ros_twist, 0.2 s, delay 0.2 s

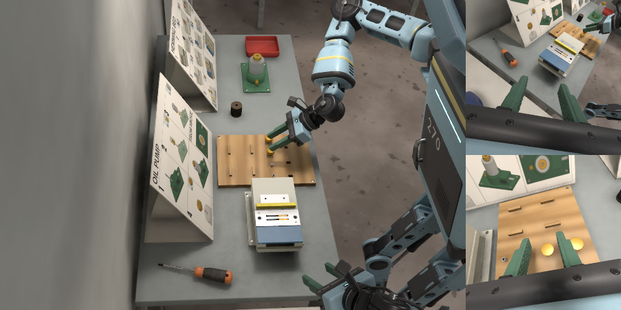R 461 -262 64, 75 1 -66, 0 -100 -1, 42. L 428 280 219, 37 -73 -58, -89 -46 0, 50. Base. Camera 667 791 1193, -5 -66 -75, -100 5 3

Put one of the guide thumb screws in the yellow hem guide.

right_twist: {linear: {x: 0.000, y: -0.001, z: -0.055}, angular: {x: 0.00, y: 0.00, z: 0.00}}
right_gripper: {position: 0.042}
left_twist: {linear: {x: 0.000, y: 0.000, z: 0.000}, angular: {x: 0.00, y: 0.00, z: 0.00}}
left_gripper: {position: 0.050}
cmd_vel: {linear: {x: 0.000, y: 0.000}, angular: {z: 0.00}}
